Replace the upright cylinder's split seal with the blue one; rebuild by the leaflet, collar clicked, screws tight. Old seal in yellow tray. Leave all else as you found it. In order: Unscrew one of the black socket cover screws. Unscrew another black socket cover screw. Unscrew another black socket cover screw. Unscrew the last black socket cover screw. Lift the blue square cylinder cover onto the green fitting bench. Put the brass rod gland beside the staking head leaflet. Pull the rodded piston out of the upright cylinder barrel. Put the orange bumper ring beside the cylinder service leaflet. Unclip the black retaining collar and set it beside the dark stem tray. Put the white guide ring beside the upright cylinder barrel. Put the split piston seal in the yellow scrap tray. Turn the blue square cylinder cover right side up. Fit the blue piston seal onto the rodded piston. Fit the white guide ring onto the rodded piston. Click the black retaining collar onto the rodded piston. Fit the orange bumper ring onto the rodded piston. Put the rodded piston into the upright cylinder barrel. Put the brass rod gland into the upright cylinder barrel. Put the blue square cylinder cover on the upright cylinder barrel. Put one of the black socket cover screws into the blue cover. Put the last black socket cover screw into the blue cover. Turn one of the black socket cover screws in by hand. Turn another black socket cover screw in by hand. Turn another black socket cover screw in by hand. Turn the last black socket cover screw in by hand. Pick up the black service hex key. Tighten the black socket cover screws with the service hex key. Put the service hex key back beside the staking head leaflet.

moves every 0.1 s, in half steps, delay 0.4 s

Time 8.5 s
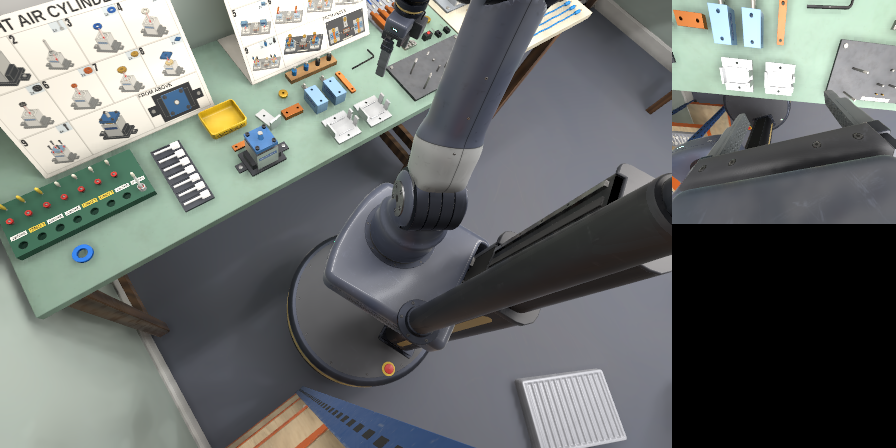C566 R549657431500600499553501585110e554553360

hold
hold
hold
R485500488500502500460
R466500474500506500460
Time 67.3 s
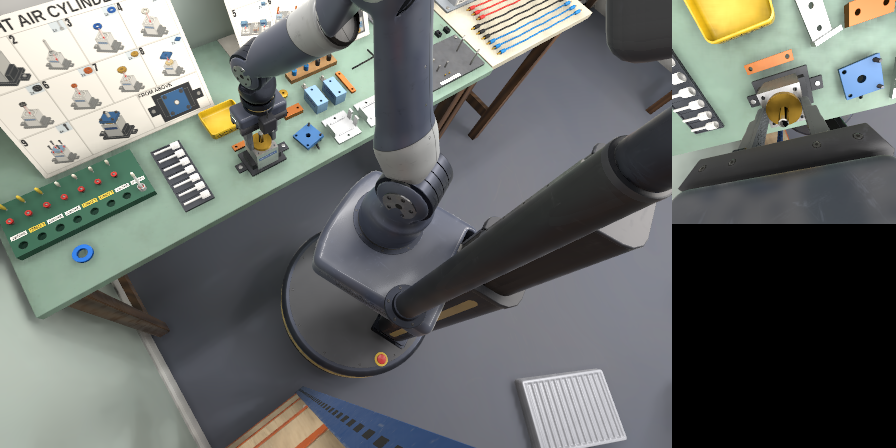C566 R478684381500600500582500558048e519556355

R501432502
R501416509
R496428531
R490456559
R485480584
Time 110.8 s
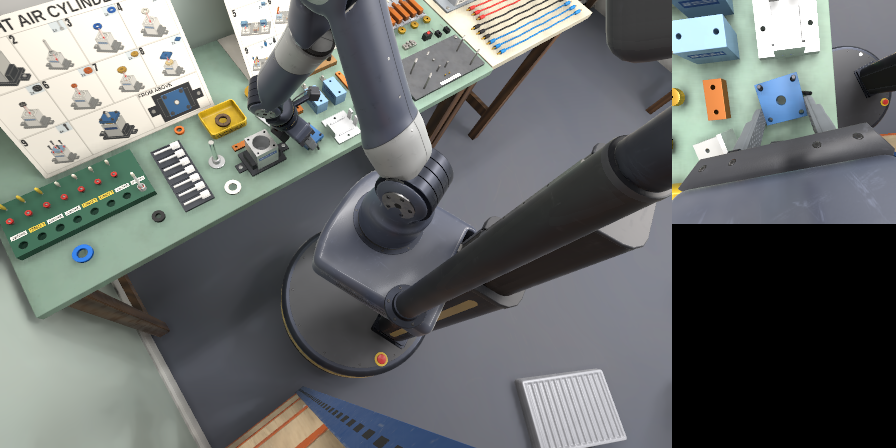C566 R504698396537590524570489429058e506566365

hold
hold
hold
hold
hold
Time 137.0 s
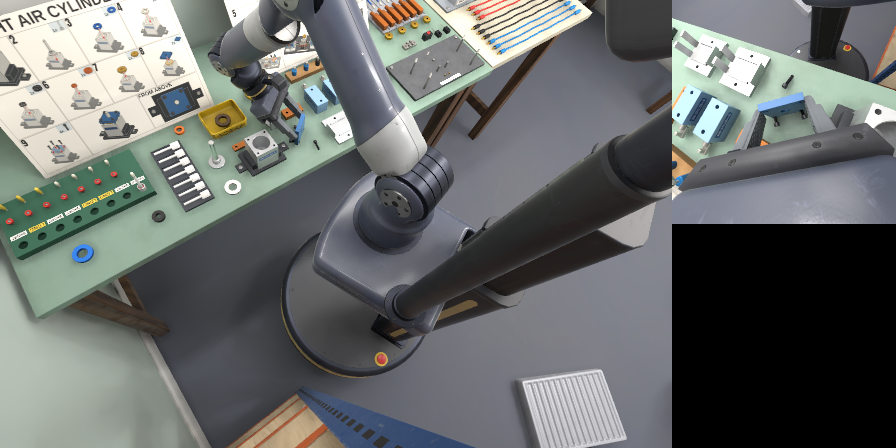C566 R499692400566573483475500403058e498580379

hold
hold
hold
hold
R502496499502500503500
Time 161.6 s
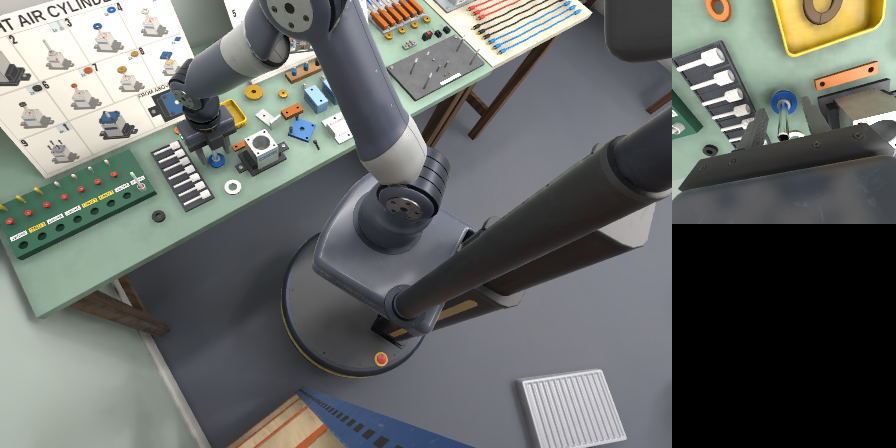C566 R450690376500600500582500557050e503565354

R541512438500498500500
R542538437
R532564450
R519576471
R511562488
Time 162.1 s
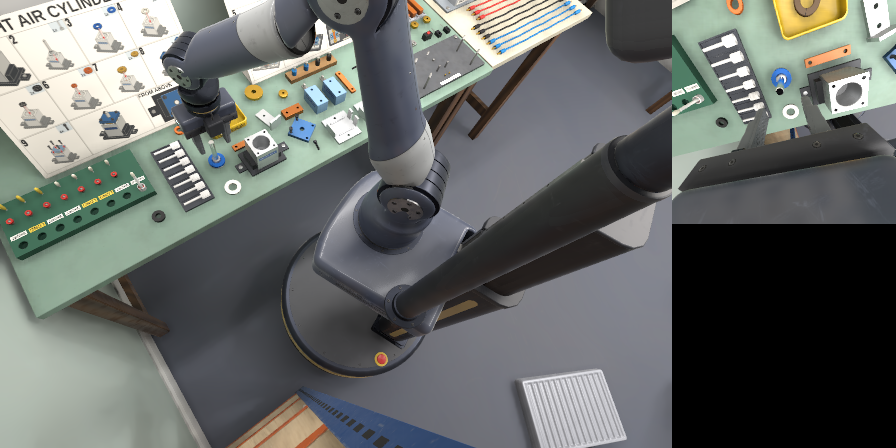C566 R455677368500600500582500558050e513558347

R505538497
R501518502
R501508502
R500502500
hold
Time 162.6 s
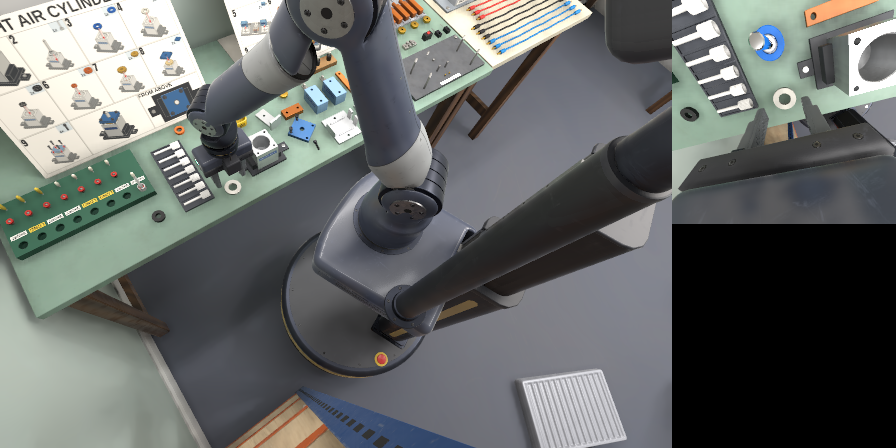C566 R461692359500600500581500558050e505562347

hold
hold
hold
hold
R504512500
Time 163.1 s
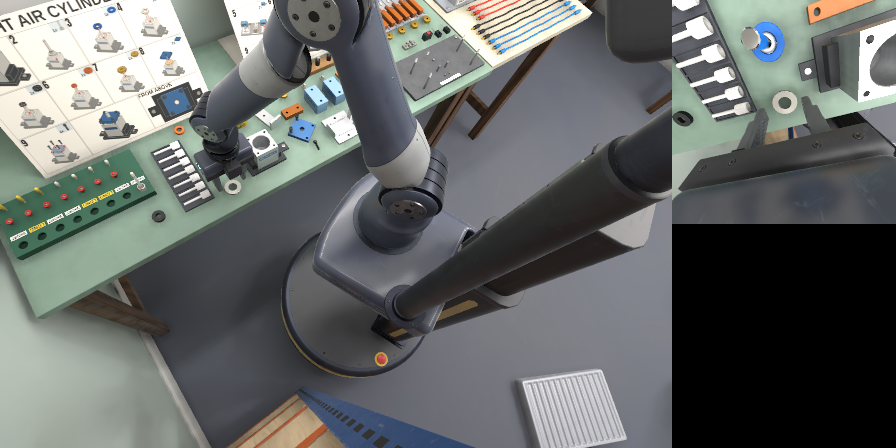C566 R461694359500600500581500558050e503563347

R506524501
R506526501
R503522501
R502516499
R500508500
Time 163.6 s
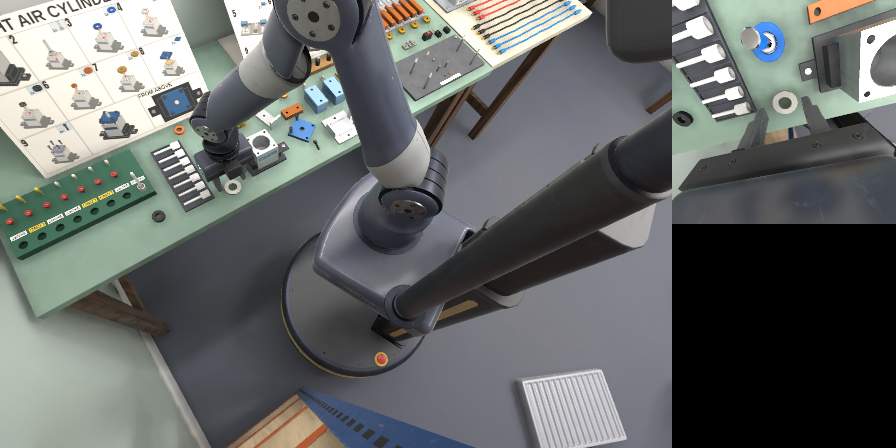C566 R462696359500600500581500558050e502564348

hold
hold
R503498501500500500460
R503498501500500500460
R503500501500500500460
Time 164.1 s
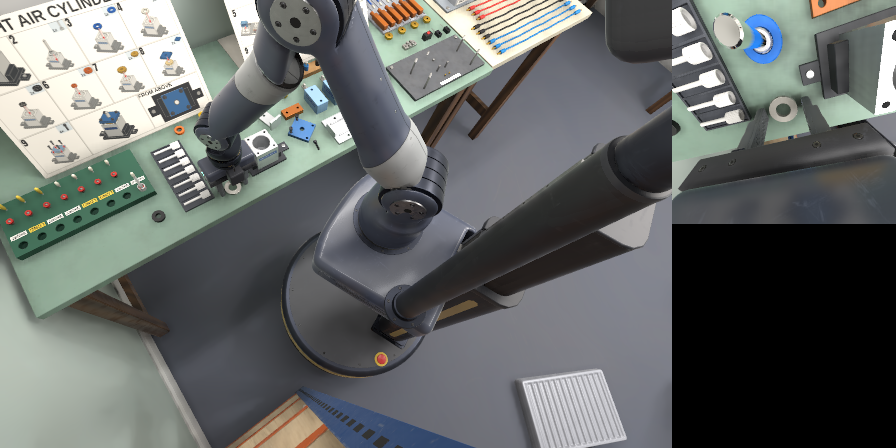C566 R462701359500600500581500558050e499566349

R500500500500500500461
hold
hold
R503500501
hold
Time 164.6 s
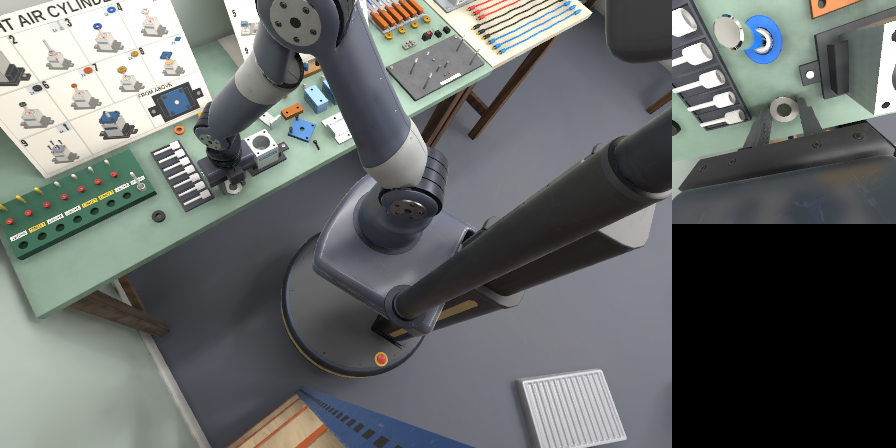C566 R462701359500600500581500558038e499566349

hold
R503484501
R503464501
R501436502
R498416504
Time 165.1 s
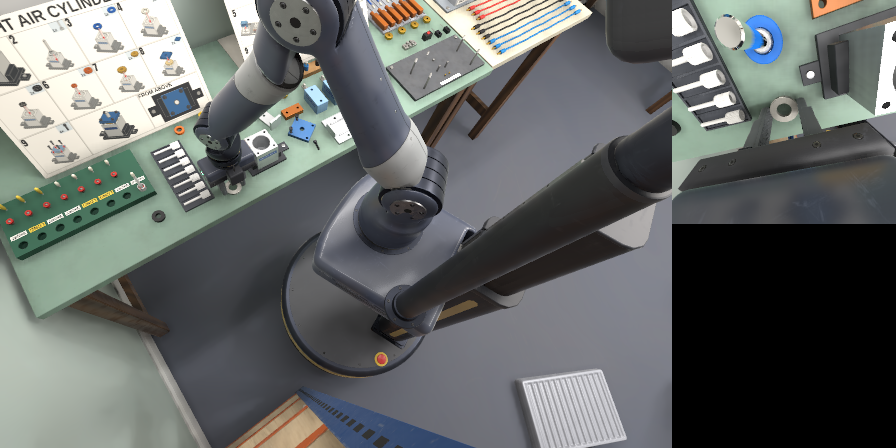C566 R462701359500600500581500558038e499566349

R489410519
R477420539
R464450559
R456476572
R464496559
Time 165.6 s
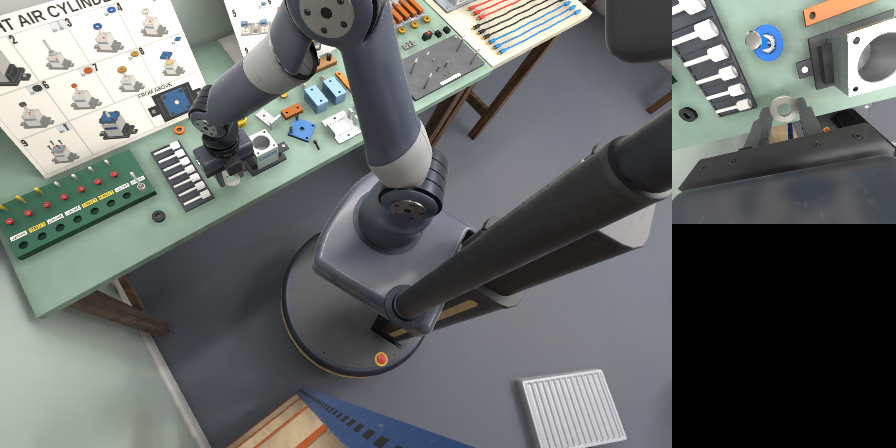C566 R461686360500600500581500558038e511558346

R476504537
R490506518
R497504509
hold
hold
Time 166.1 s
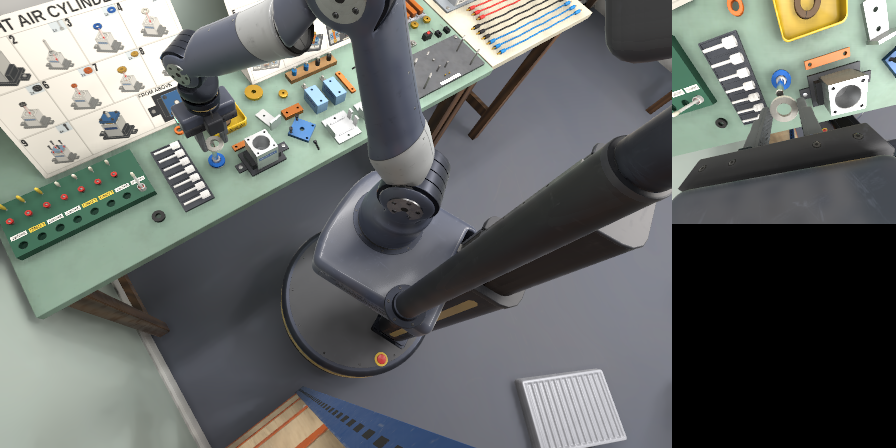C566 R452677374500600500581500558038e509560351

hold
hold
hold
hold
hold
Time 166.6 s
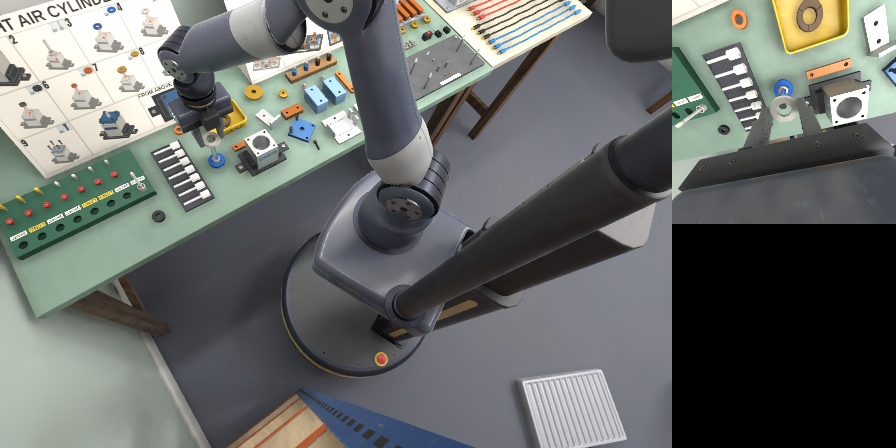C566 R451678376500600500581500558038e508561352

R500514500
R500532500
R500556500
R501572502500502500500
R501562502
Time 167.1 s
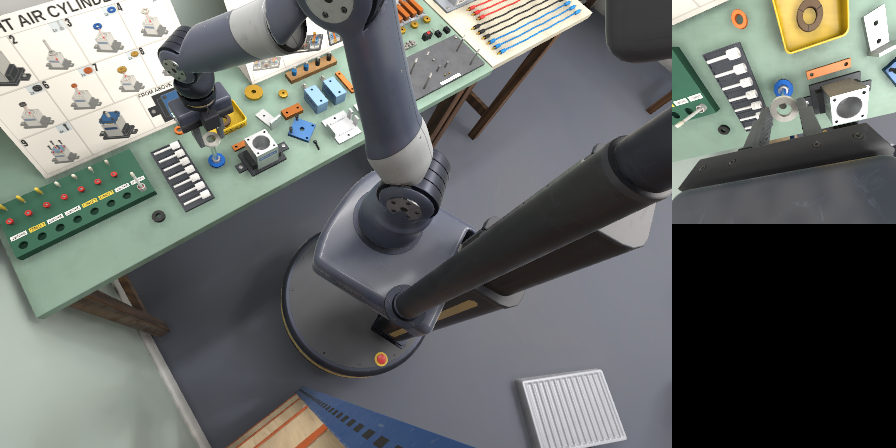C566 R451678376500600500581500558038e507561352

R502538499
R502518499
R503508501
R503502501
hold
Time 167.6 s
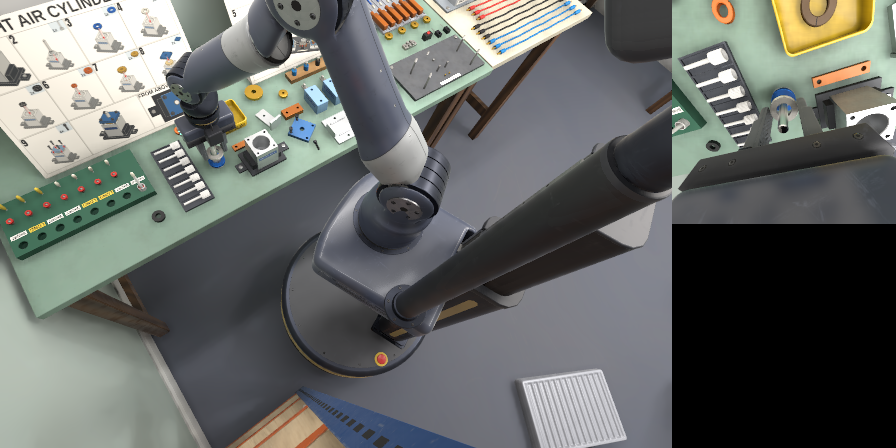C566 R450693376500600500582500557038e499568356

hold
hold
hold
R500502500
R500506500498498501500
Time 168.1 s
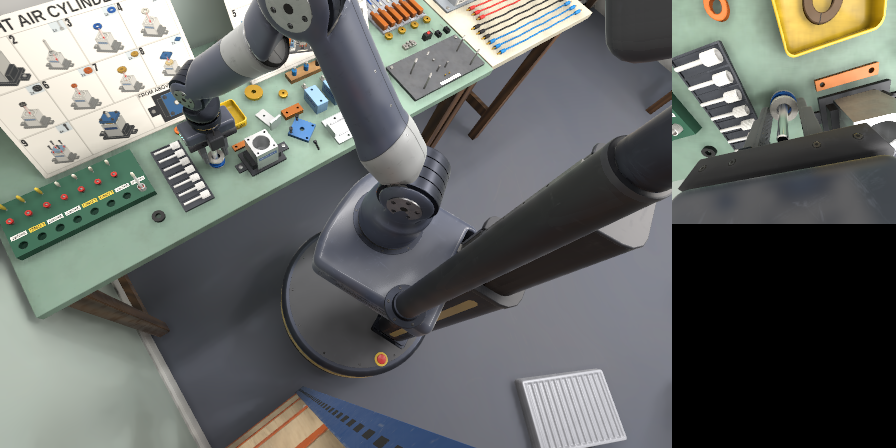C566 R451695376500600500582500557038e498569356

R500508500
R503506501
R503504501
R503504501500500500512
hold
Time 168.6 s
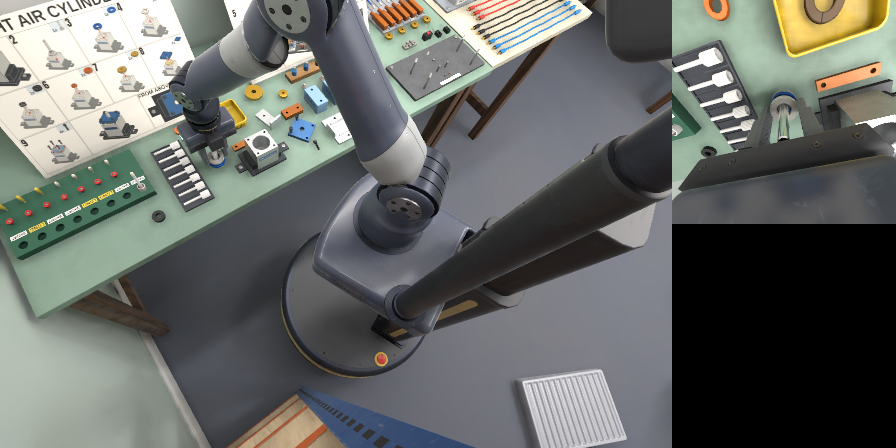C566 R450696376500600499581501558038e497569357

R500500500
hold
hold
hold
hold
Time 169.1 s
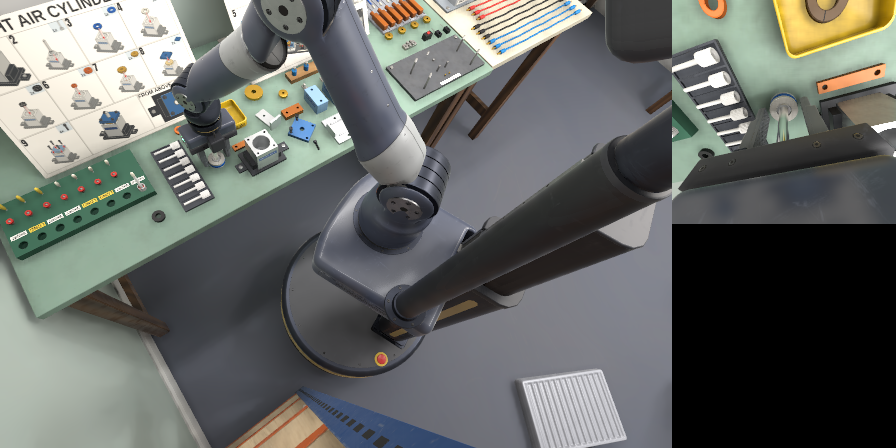C566 R450697376500600499581501558050e497570357

hold
hold
hold
R503484501
R503464501500500500486
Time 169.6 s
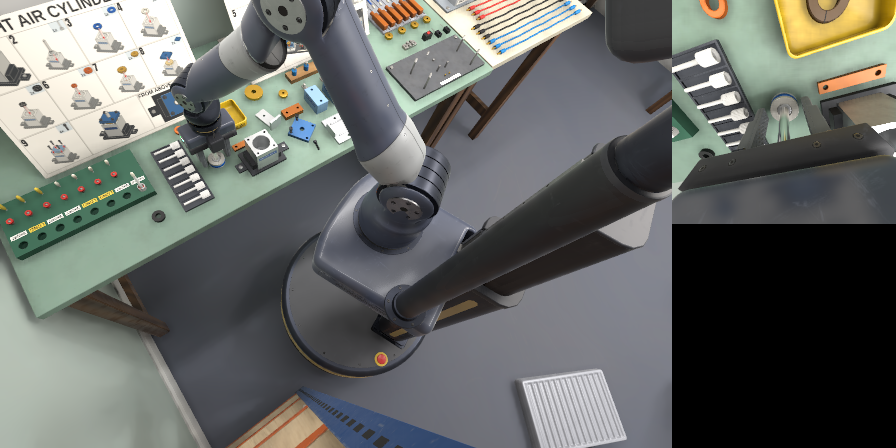C566 R450697376500600499581501558050e497570357

R503436501
R502418499
R500424496
R495440489
R480468470
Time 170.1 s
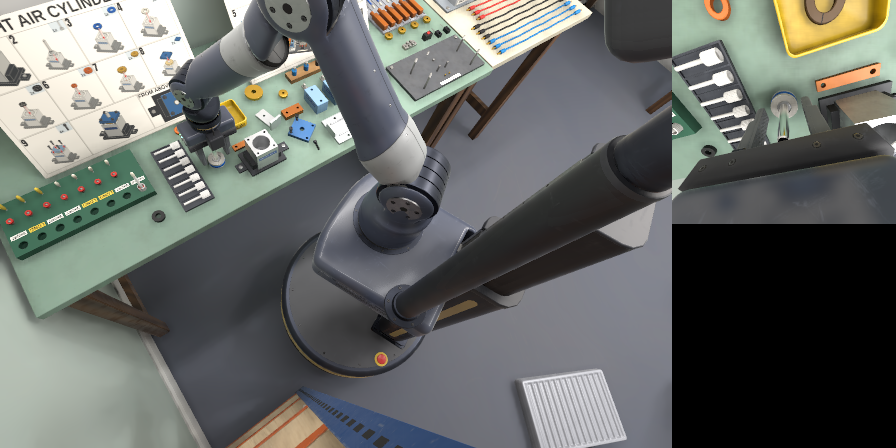C566 R450692376500600499581500558041e501566355

R463488447
R451498432
R445500423
R444500417
R444502417501500502500
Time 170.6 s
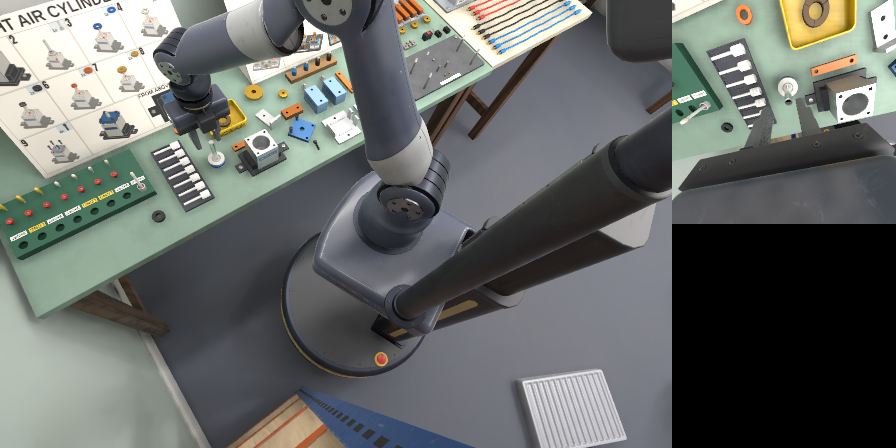C566 R447677371500600499581501558036e506562349

R446516421
R449536428
R457558442
R468570454
R484558475
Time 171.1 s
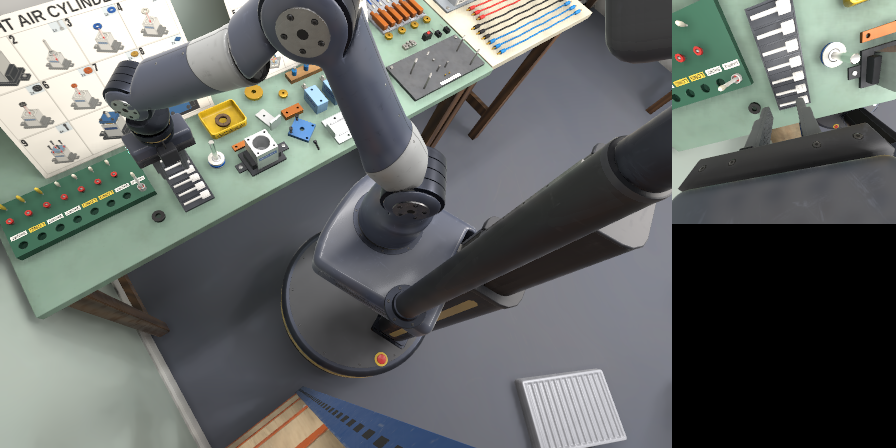C566 R432678350500600501581500558036e496567340

R495536492
R502518499
R503510501
R503502501
hold
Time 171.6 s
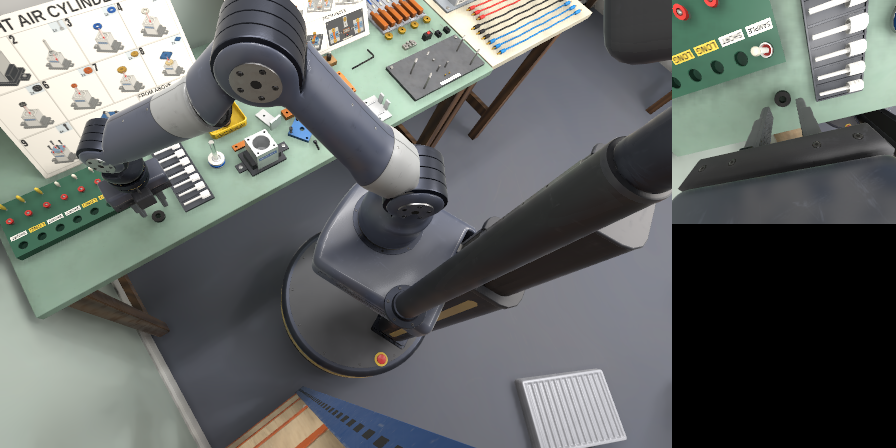C566 R423693338500600501581500558036e485577336

hold
hold
hold
hold
R503510501
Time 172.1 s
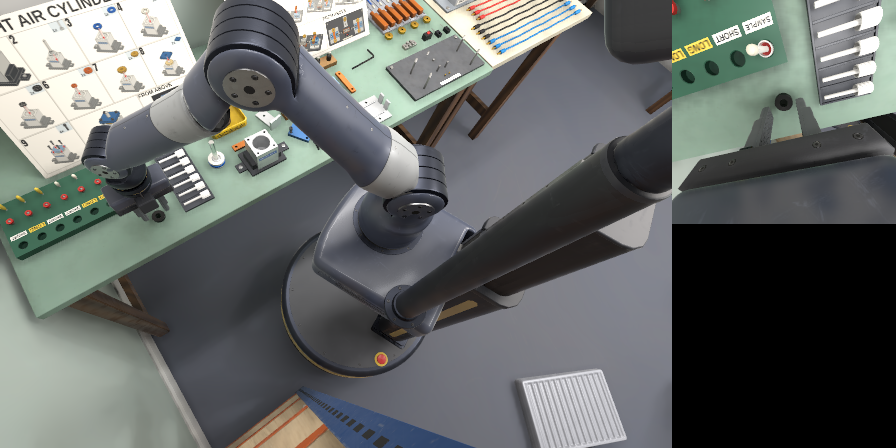C566 R423695337500600500581500558036e485577336

R503522501500502500500
R501526502
R501522502
R503514501
R503506501
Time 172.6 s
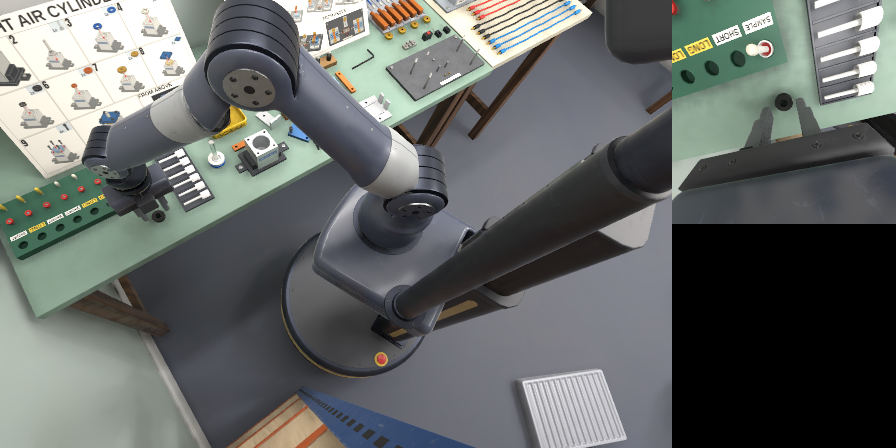C566 R423696337500600500581500558036e484578336

hold
hold
R503498501498500501464
hold
R501498502500500500500
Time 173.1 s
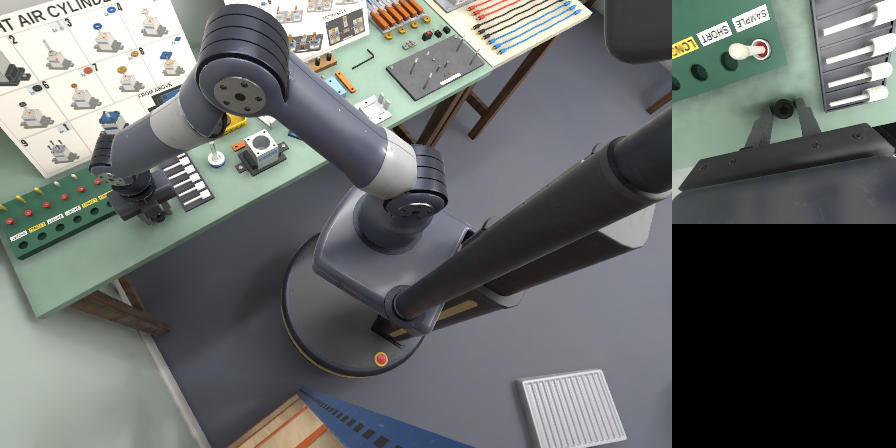C566 R423701337500600500582500557036e482580336

hold
hold
hold
hold
R503482501
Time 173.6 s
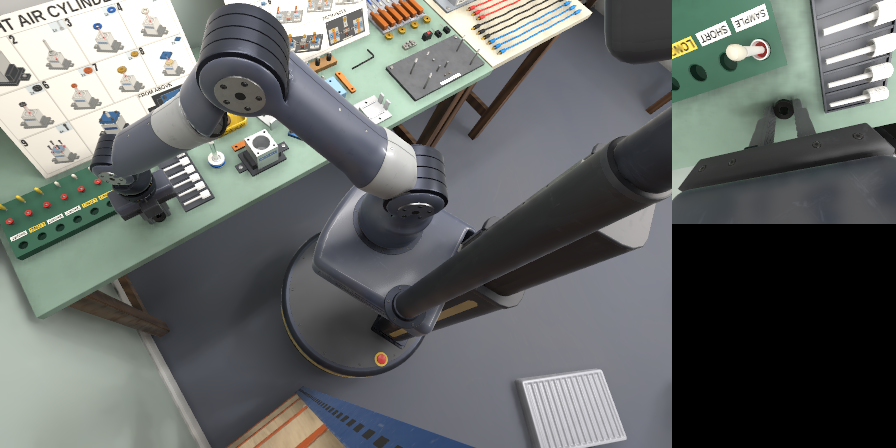C566 R423701338500600500582500557027e482581336

R503462501
R506432506
R514412515
R527410535
R539422553
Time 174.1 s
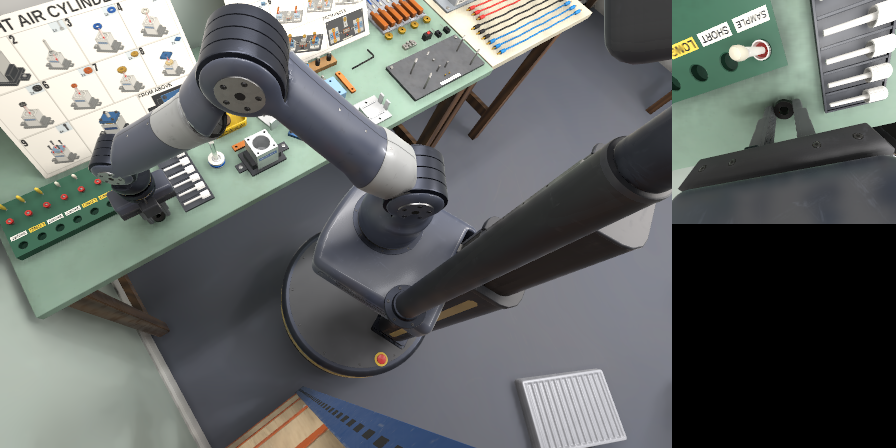C566 R423698338500600500582500557027e483578336

R552446569
R558468579
R562486584
R563494586
R562498584
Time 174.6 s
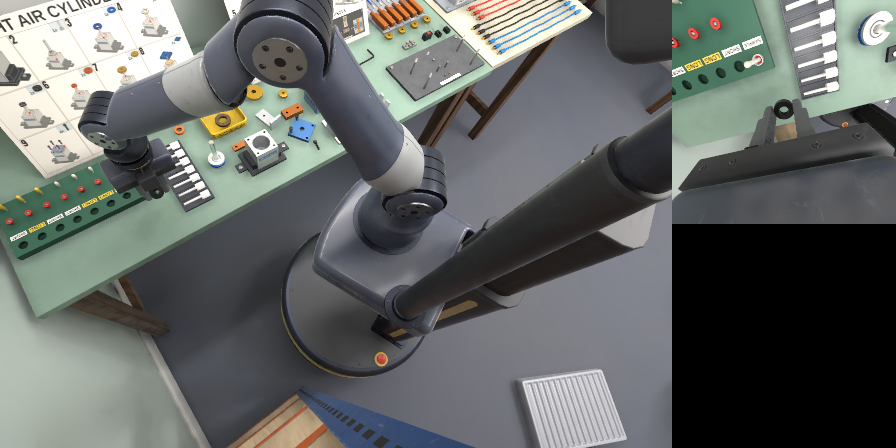C566 R429678346499600500582501557027e498566341

R558500579
R543508558
R527514538
R515512519
R508506509
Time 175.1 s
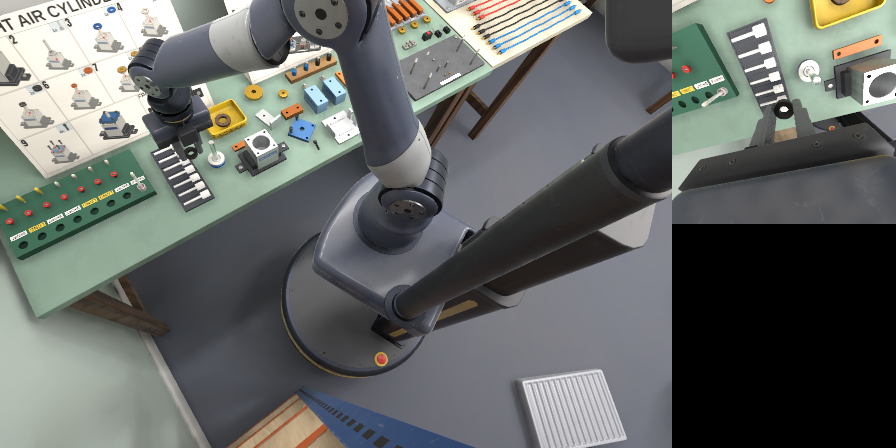C566 R445675368499600499582501557027e508561350

hold
hold
hold
hold
hold
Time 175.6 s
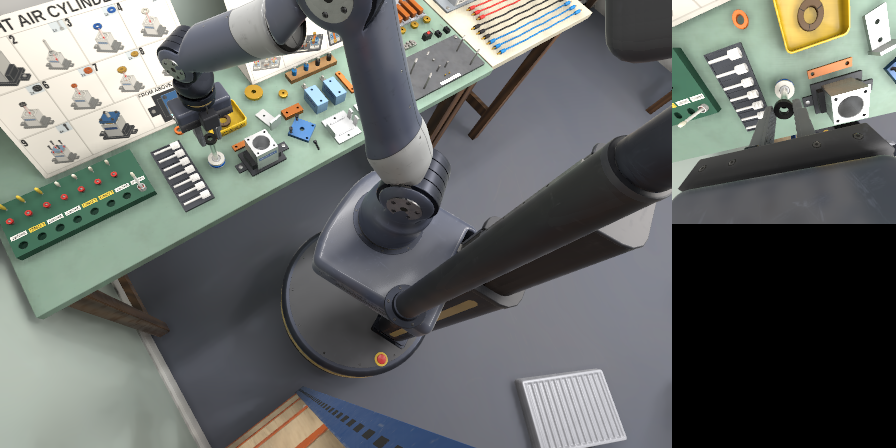C566 R451678376500600500582501558027e508561352

hold
R501498502
hold
hold
hold
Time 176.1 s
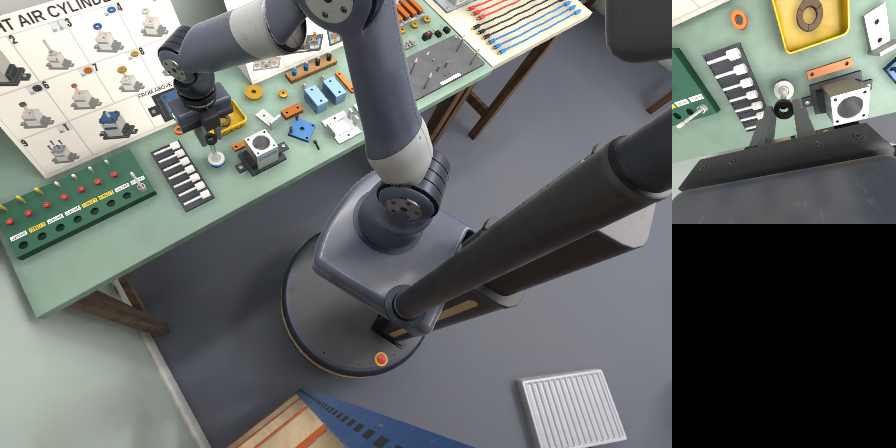C566 R451678376500600500582500557027e508561352

hold
hold
hold
hold
R502502499
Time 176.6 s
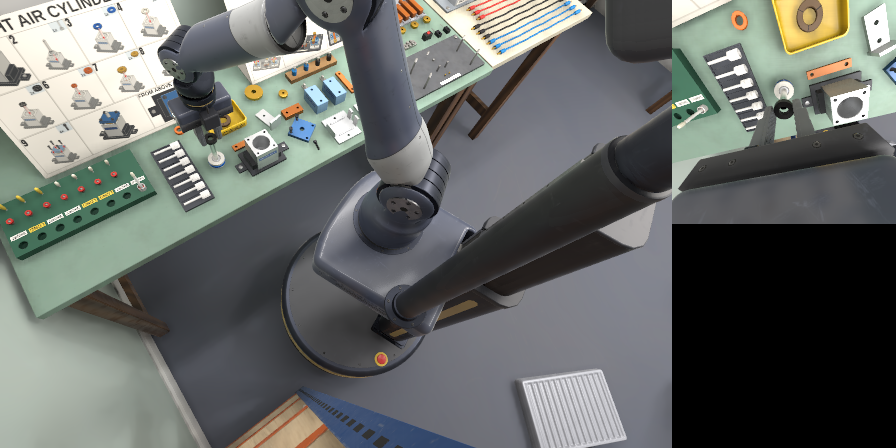C566 R450678376500600500582500557027e508561352

R502508499
R502510499500498500500
R503506501
R503506501
R501506502
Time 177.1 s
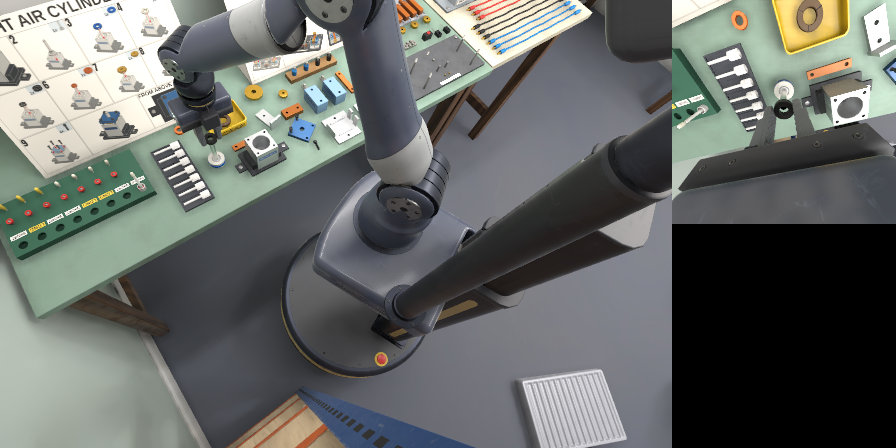C566 R450678376500600500582500557027e508561352

R500508500
R502506499
R503504501
hold
hold
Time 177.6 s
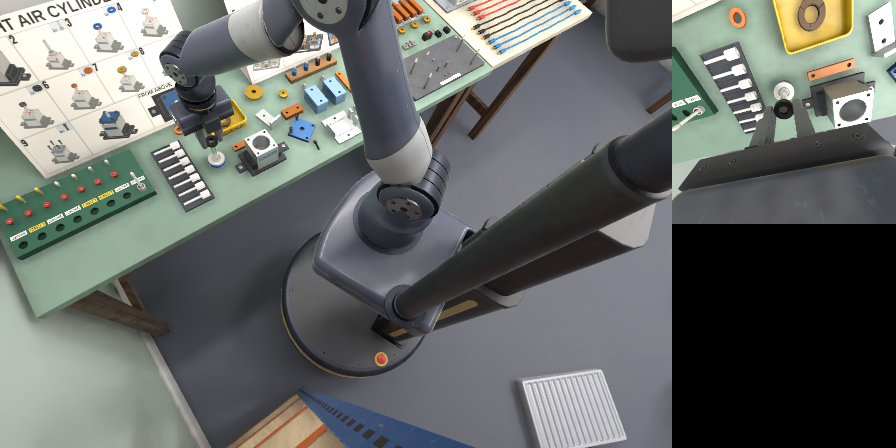C566 R450680376500600500581500558027e506562353

hold
R502510499
R502524499
R500544500
R501558502
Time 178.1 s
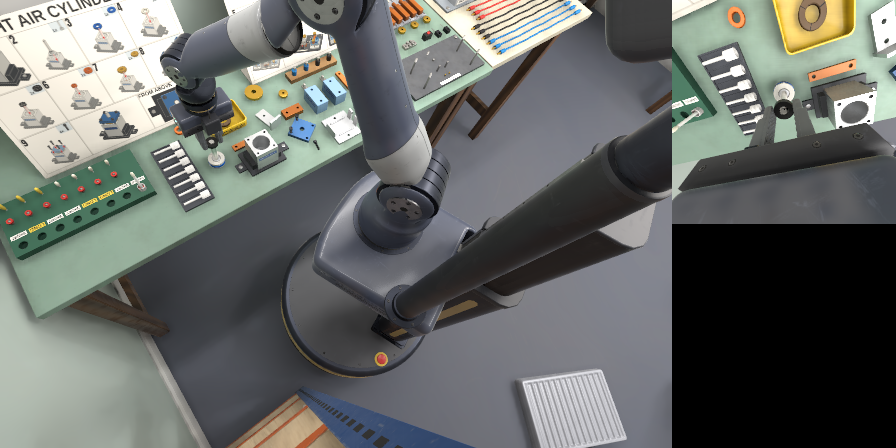C566 R450681376500600500581500558027e506562353

R501552502
R503534501
R502518499
R502512499
R500510500
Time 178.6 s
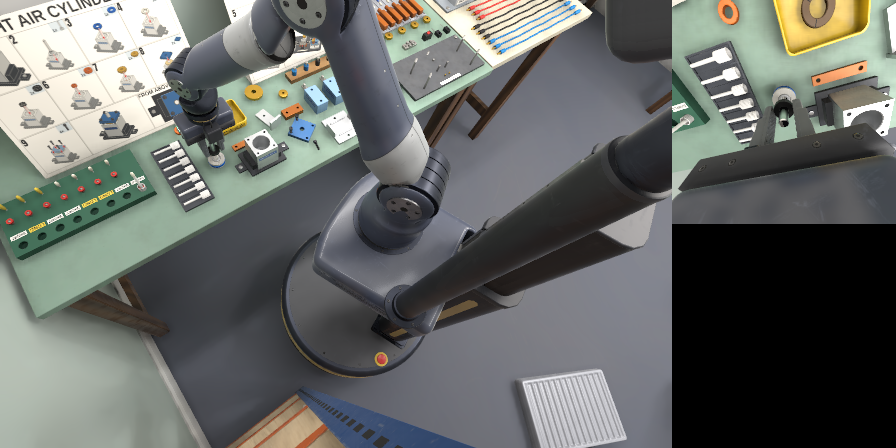C566 R450692376500600500581500558027e499568356

R501512502
R501516502
R501520502
R502522499
R502522499
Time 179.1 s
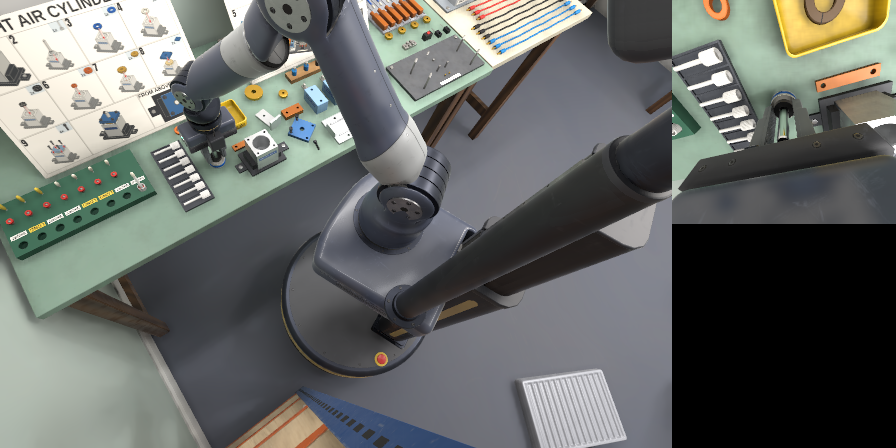C566 R450695376500600500581500558027e498569357

R502522499
R502520499
R502512499
R502502499
R502498499
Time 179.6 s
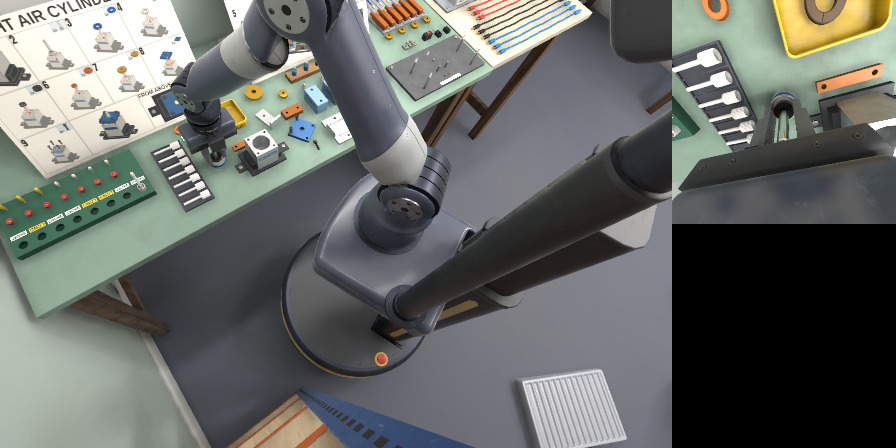C566 R450696376499600500581500558027e497569357

R502496499500500500510
R502496499500500500509
hold
R501498502
hold
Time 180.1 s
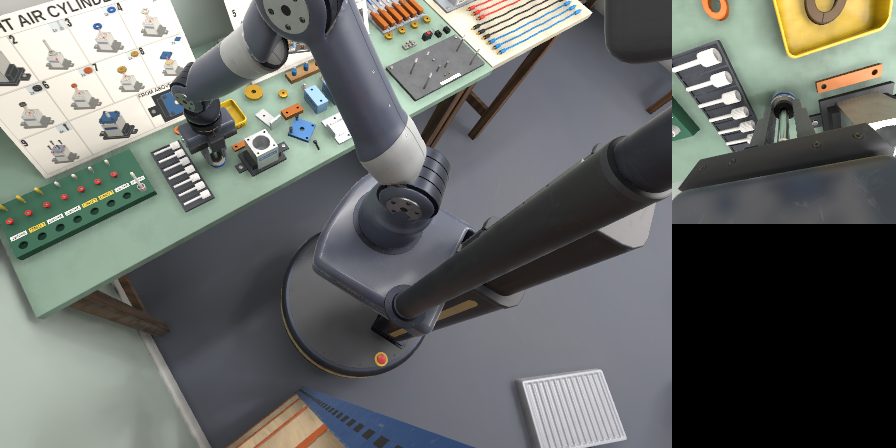C566 R450696376500600500581500558027e498569356

hold
hold
hold
hold
hold
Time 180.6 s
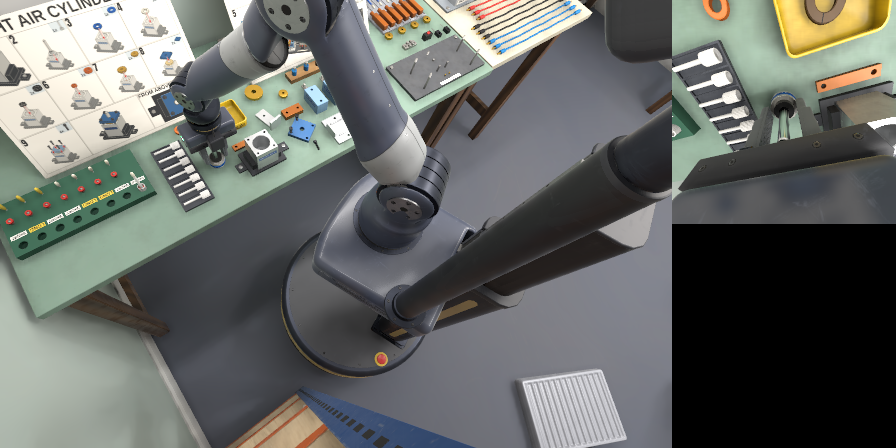C566 R450696376500600500581500558036e498569356

R502480499
R503458501500500500495
R503428501
R499410503
R489416509
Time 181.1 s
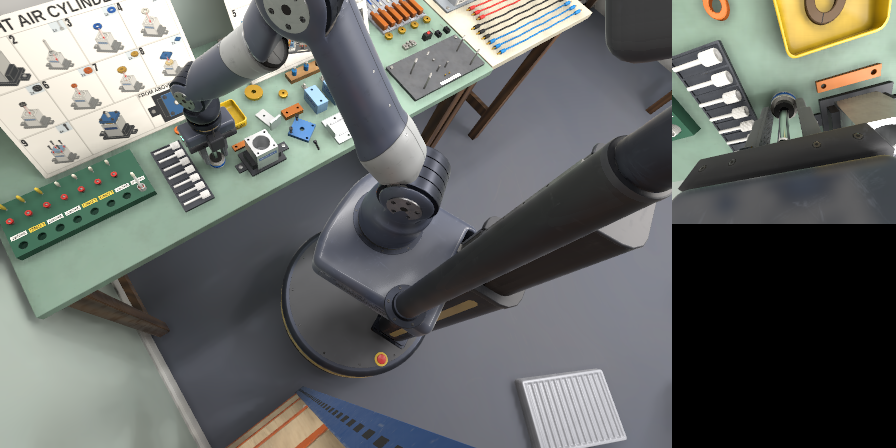C566 R450695376500600500581500558036e498568356

R475442521
R451472542
R433496558
R425524565
R429546560
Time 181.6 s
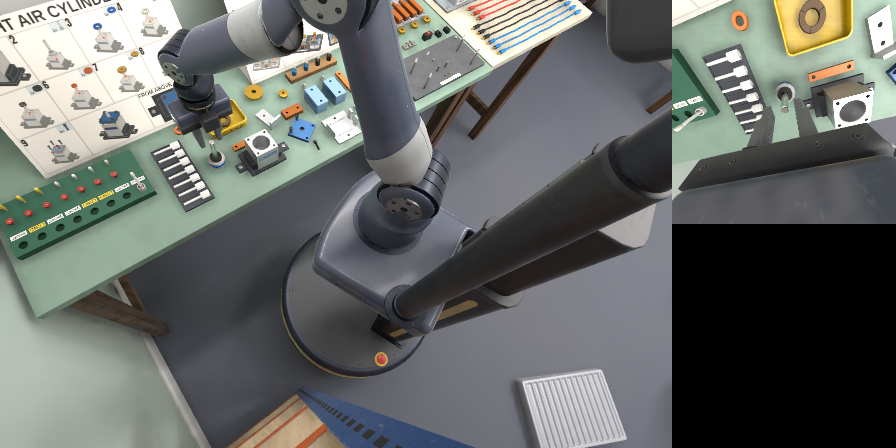C566 R449676377500600500581500558031e507562353

R440568551
R452580540
R473566525
R489544509
R498522501
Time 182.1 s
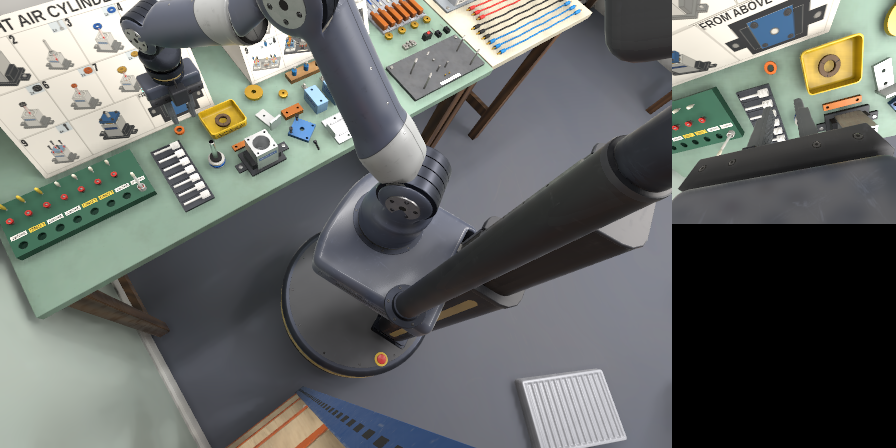C566 R430681392500600500581500558031e492576363

R500512500
hold
R503500501500502500500
hold
hold
